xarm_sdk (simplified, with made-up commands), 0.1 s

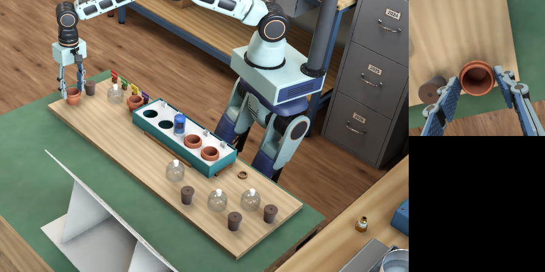R 659 -240 75, 0 0 -100, 97 25 0, 56. Base. Camera 1220 1326 1230, -46 -63 -63, -84 53 9
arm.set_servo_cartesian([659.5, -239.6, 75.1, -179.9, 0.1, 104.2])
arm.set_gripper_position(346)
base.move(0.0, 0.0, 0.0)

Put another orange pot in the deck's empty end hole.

arm.set_servo_cartesian([658.9, -238.8, 78.6, -179.9, 0.1, 104.2])
arm.set_gripper_position(259)
base.move(-0.1, 0.0, 0.0)
